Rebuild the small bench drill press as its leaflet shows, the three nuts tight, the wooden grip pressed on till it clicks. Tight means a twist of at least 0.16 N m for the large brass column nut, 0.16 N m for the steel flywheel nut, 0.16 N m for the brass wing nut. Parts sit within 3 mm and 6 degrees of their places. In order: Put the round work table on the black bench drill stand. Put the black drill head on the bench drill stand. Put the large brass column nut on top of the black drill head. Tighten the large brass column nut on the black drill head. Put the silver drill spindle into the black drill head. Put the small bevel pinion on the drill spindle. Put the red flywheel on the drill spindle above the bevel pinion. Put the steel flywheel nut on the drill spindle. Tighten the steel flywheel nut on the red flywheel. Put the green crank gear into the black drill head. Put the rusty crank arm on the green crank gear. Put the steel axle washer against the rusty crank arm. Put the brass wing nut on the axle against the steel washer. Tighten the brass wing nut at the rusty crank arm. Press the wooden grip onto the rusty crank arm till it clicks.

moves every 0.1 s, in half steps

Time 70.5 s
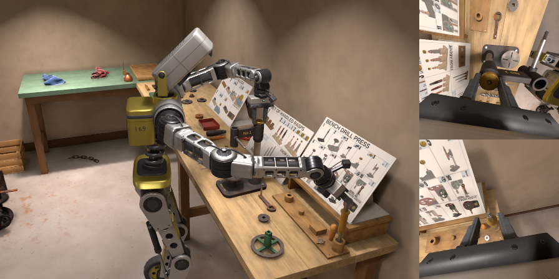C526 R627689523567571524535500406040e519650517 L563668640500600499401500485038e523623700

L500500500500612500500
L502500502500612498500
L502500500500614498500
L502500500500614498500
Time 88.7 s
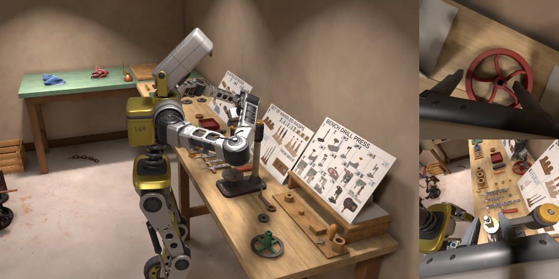C526 R534666633476571567594499534040e530645529 L567741784531594518550500413109e489661747

R502492496
R504474486
R508456476498502500500
R511448470496506502500
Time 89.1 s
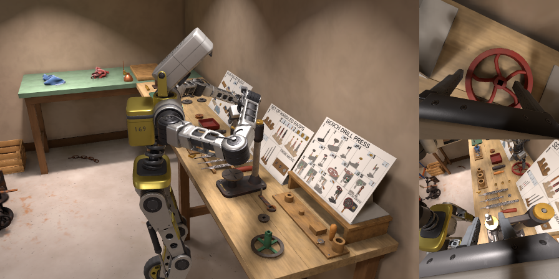C526 R535661630477571566594499533040e529643528 L567741784531594518550500413109e489661747

R515466454490520504500
R519508426478540506500
R520548412474548508532e441492439
R522576412478546508500
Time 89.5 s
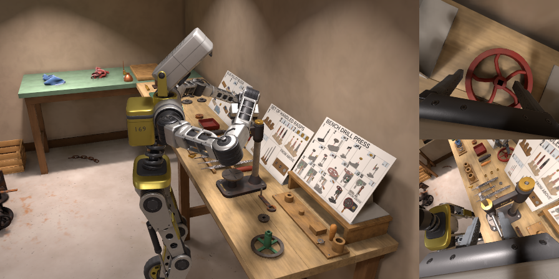C526 R539661616490579561599507508055e520640518 L567740784531594518550500413109e489661747

R525592420482542506500
R525598424484540504500
R525600428484538502500
R527602432486538502500
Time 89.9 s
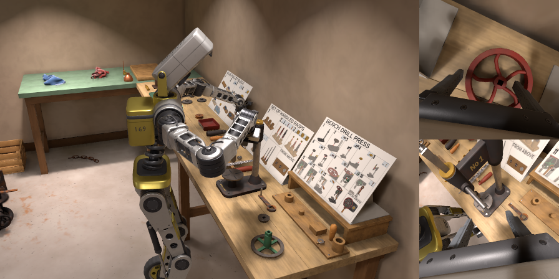C526 R544682599504586552597509476072e507645508 L567740784531594518550500413109e489661747

R529604435488538502500
R531604437490538500500
R533604441492540498500
R535604443492540498500
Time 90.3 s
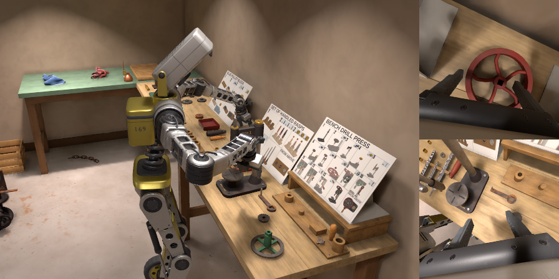C526 R551705585518589542585507448072e499650504 L567740784531594518550500413109e489661747

R537606445492542498500
R539606449494544496500
R539602455496542494500e516520510
R537594463496540494500
